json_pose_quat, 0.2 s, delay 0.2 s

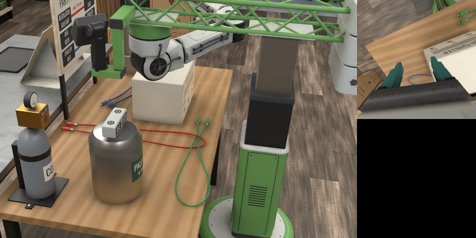R 213 -567 265, -6 3 -100, 21 98 1, 73. Base. Camera -3 1374 1016, 14 -85 -52, -98 -18 3
{"arm": {"position": [0.213, -0.567, 0.265], "rotation": [0.033, -0.105, -0.994, -0.009], "gripper": 0.073}, "base": [0.000, 0.000, 0.000]}

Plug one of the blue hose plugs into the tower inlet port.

{"arm": {"position": [0.301, -0.517, 0.274], "rotation": [0.071, -0.251, -0.965, -0.029], "gripper": 0.033}}
